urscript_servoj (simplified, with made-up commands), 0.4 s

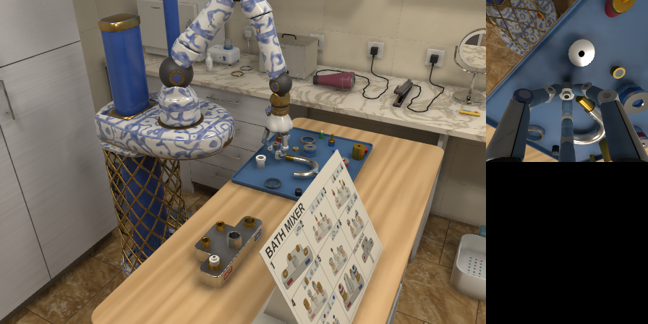R joints -39 32 -19 130 29 21 -26, 378 129 37, 0 0 -100, 93 37 0, 19, tips 0 -18 146, 15 9 146, -15 9 146. Torso joints 592. Base. Camera 959 -1096 810, -44 74 -52, 86 50 -2
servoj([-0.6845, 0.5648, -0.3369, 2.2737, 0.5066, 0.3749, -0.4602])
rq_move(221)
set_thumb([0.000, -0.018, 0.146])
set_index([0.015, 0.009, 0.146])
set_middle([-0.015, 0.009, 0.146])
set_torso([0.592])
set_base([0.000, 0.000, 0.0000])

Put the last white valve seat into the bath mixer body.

servoj([-0.6198, 0.4582, -0.4249, 2.2791, 0.4119, 0.4846, -0.5083])
rq_move(248)
set_thumb([0.000, -0.006, 0.140])
set_index([0.000, 0.000, 0.138])
set_middle([0.000, 0.000, 0.138])
set_base([0.000, 0.000, -0.0001])
